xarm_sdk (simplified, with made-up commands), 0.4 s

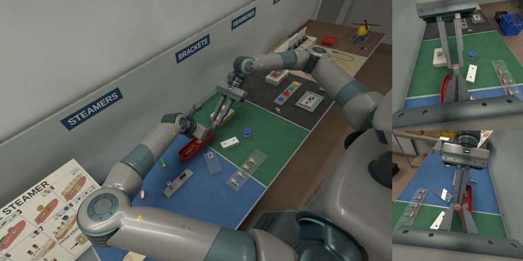R 577 -54 143, 0 70 -71, 100 1 0, 23. L 576 -14 118, 0 -68 -74, -100 -2 1, 5. Base. Camera 173 387 786, 51 -40 -76, -70 -70 -11
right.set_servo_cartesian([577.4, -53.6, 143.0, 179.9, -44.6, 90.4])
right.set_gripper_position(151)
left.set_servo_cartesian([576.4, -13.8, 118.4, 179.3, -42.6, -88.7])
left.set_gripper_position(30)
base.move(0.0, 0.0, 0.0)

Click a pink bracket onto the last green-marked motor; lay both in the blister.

right.set_servo_cartesian([575.3, -51.7, 143.3, 180.3, -44.9, 90.4])
right.set_gripper_position(0)
left.set_servo_cartesian([575.3, -13.6, 118.0, 179.8, -45.2, -89.3])
left.set_gripper_position(3)
base.move(-0.2, -0.2, 0.0)
